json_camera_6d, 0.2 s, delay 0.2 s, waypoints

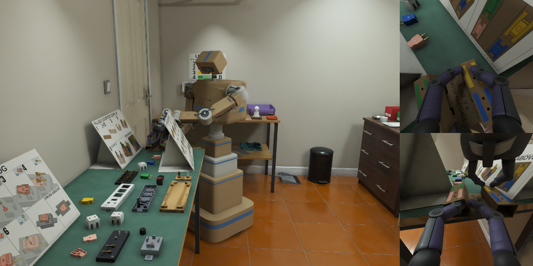R -235 66 2074, -27 24 -93, -96 -2 27, 0, tips 0 -5 145, 0 9 145. L -321 67 1999, -40 82 -40, -82 -13 55, 12, tips 0 16 146, 0 -13 146. Base. Camera 587, 0 -97 -24
{"right": {"position": [-0.235, 0.066, 2.074], "rotation": [-0.049, -0.971, -0.235, -0.962, -0.017, 0.273], "gripper": 0.000, "thumb": [0.000, -0.005, 0.145], "index": [0.000, 0.009, 0.145]}, "left": {"position": [-0.321, 0.067, 1.999], "rotation": [-0.404, -0.551, -0.730, -0.823, -0.131, 0.553], "gripper": 0.012, "thumb": [0.000, 0.016, 0.146], "index": [0.000, -0.013, 0.146]}, "base": [0.000, 0.000, 0.000]}

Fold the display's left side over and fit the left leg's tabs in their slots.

{"right": {"position": [-0.237, 0.067, 2.075], "rotation": [-0.184, -0.962, -0.204, -0.946, 0.117, 0.303], "gripper": 0.000, "thumb": [0.000, 0.016, 0.131], "index": [0.000, -0.024, 0.123]}, "left": {"position": [-0.320, 0.071, 2.000], "rotation": [-0.408, -0.547, -0.731, -0.823, -0.126, 0.553], "gripper": 0.019, "thumb": [0.000, 0.017, 0.147], "index": [0.000, -0.019, 0.148]}, "base": [0.000, -0.001, -0.001]}
